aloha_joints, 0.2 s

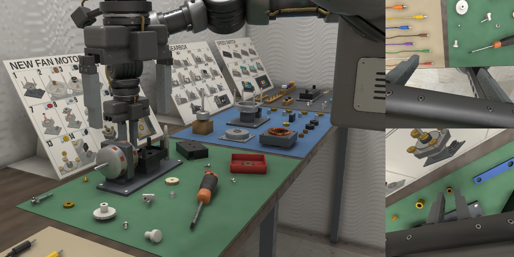R joints 93 -14 -129 38 -65 32 -15, 646 -32 40, 0 0 -100, -30 -95 0, 19. L joints 126 47 -111 136 -76 21 160, 389 292 221, 0 -1 -100, -30 -95 1, 110. Torso joints 748. Base. Camera 57 739 345, 45 -85 -26, -89 -46 -1
[2.201, 0.812, -1.939, 2.372, -1.331, 0.373, 2.792, 1.00, 1.615, -0.240, -2.257, 0.658, -1.135, 0.561, -0.258, 0.17, 0.748, 0.000, 0.000, 0.000]

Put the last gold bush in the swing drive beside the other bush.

[2.201, 0.813, -1.938, 2.373, -1.332, 0.373, 2.793, 1.00, 1.573, -0.253, -2.280, 0.623, -1.108, 0.556, -0.260, 0.17, 0.748, 0.000, 0.000, 0.000]
